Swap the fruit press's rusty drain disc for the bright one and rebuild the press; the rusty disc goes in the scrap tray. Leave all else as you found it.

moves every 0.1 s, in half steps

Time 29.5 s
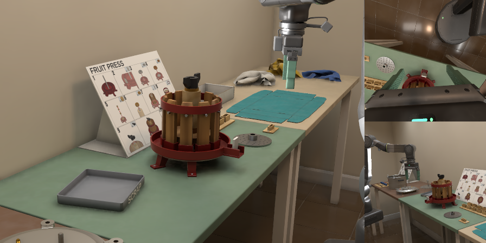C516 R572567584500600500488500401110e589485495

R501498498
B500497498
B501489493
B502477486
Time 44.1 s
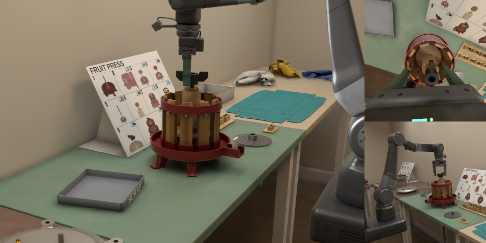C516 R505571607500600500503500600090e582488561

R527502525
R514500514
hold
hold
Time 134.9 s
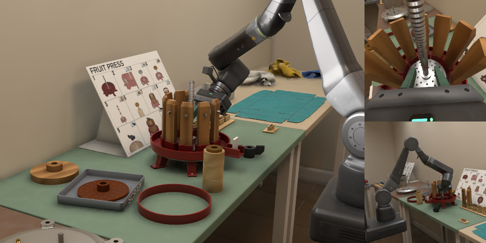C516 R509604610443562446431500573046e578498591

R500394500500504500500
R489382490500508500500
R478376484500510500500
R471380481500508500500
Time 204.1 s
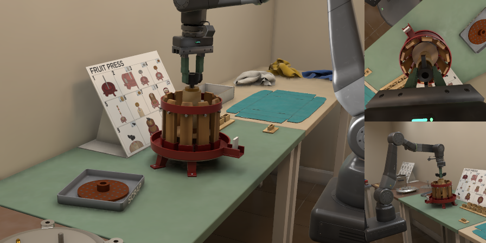C516 R508572609500600500411500454035e583487562

R503500499500602500500
R503500499500602500500
R503500499500602500500
R503500499500600500500
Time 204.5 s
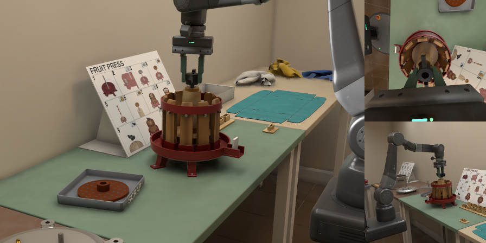C516 R508572609500600500404500528035e583487562

R503500499500600500500
R503500499500602500500
R503500499500598500500
R503500499500588500500
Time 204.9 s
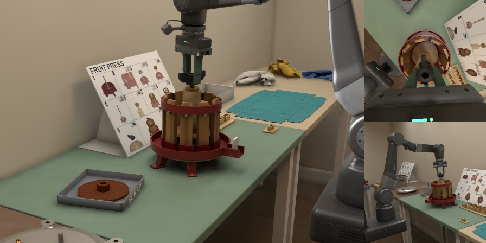C516 R508572609500600500447500585035e583487562

R503500499500564500540
R503500499500532500540
R503500499500508500540
R502500501500500500540
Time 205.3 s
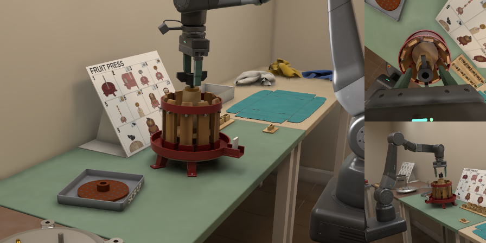C516 R508573609500600500466500594075e583487562

R502498501500500500520
hold
hold
hold
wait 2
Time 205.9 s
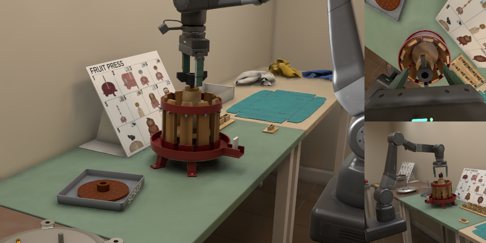C516 R508573609500600500467500594090e583487562

R473494503500484500500
R445490510500468500500
R431494515500458500500
R434496519500452500500
